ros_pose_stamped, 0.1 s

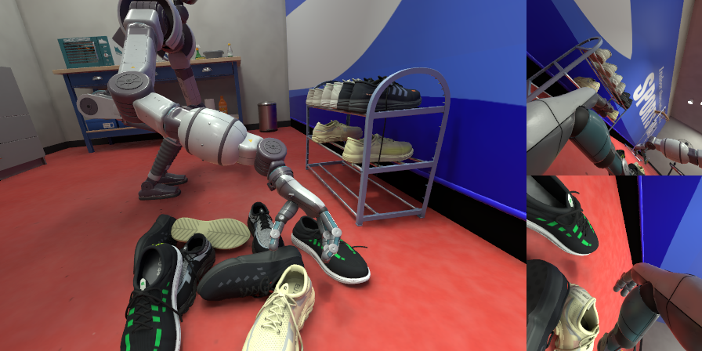R 592 -922 161, -35 -69 -63, 92 -36 -12, 98, tips 21 -2 153, 30 117 155, 6 117 155. L 524 43 204, -18 -98 5, -91 15 -38, 119, tips 21 13 152, 30 -130 154, 6 -130 154. Camera 488 -1363 501, 8 94 -33, 99 -11 -8
right_pose: {position: {x: 0.5924, y: -0.9218, z: 0.1607}, orientation: {x: 0.731, y: 0.530, z: -0.383, w: 0.196}}
right_gripper: {position: 0.0983}
right_thumb: {thumb_x: 0.0213, thumb_y: -0.0016, thumb_z: 0.1530}
right_index: {index_x: 0.0301, index_y: 0.1172, index_z: 0.1549}
right_middle: {middle_x: 0.0058, middle_y: 0.1170, middle_z: 0.1546}
left_pose: {position: {x: 0.5242, y: 0.0434, z: 0.2035}, orientation: {x: 0.332, y: -0.605, z: 0.563, w: 0.455}}
left_gripper: {position: 0.1190}
left_thumb: {thumb_x: 0.0214, thumb_y: 0.0135, thumb_z: 0.1519}
left_index: {index_x: 0.0299, index_y: -0.1296, index_z: 0.1536}
left_middle: {middle_x: 0.0058, middle_y: -0.1301, middle_z: 0.1545}

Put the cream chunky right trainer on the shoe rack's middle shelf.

right_pose: {position: {x: 0.5866, y: -0.9286, z: 0.1365}, orientation: {x: 0.730, y: 0.532, z: -0.379, w: 0.200}}
right_gripper: {position: 0.0977}
right_index: {index_x: 0.0303, index_y: 0.1167, index_z: 0.1548}
